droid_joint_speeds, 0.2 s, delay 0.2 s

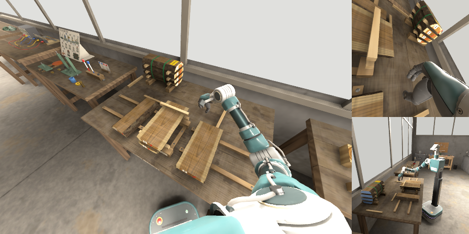R joints 23 42 -9 96 40 -75 -1, 583 -332 107, 0 -9 -100, 99 17 -1, 36, tips 15 21 124, 24 72 125, 6 72 125, -10 41 66, -22 39 59. Torso joints 731. Base. Head -15 50. Camera 127 -25 648, 62 -16 -77, -26 -97 0

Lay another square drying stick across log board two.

[-0.04, 0.21, 0.17, -0.65, 0.97, 0.08, -1.38, 0.63, 0.000, 0.000, 0.000, 0.000, 0.000, 0.000, 0.000, 0.000, 0.000, 0.000, 0.000, 0.000, 0.000, 0.000, 0.000, 0.000, 0.000, 0.000, 0.00, 0.00, 0.00]
